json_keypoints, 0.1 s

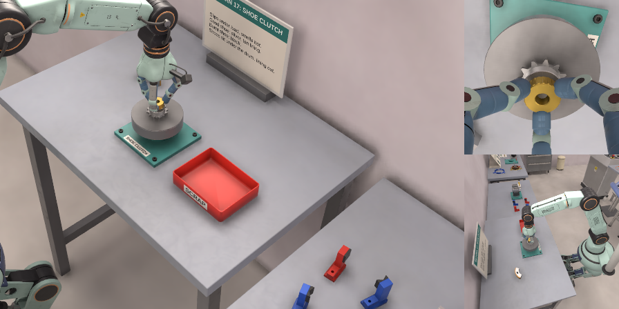R 486 63 123, -1 1 -100, -100 7 1, 24, tips 0 -20 145, 17 11 146, -18 10 146. Base. Camera 37 -1048 1155, 37 60 -71, 88 -46 6
{"arm": {"points": [487.1, 62.2, 242.8, 508.5, 61.4, 122.7, 464.2, 64.6, 123.0], "thumb": [0.0, -19.6, 145.4], "index": [17.5, 11.0, 146.0], "middle": [-17.7, 10.2, 145.6]}, "base": [0.0, 0.0, 0.000]}

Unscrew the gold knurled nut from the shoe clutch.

{"arm": {"points": [485.9, 62.5, 244.4, 504.1, 61.4, 124.3, 466.6, 65.1, 124.5], "thumb": [0.0, -20.2, 145.5], "index": [17.6, 11.5, 146.1], "middle": [-18.2, 10.7, 145.7]}, "base": [-0.2, -0.1, 0.000]}
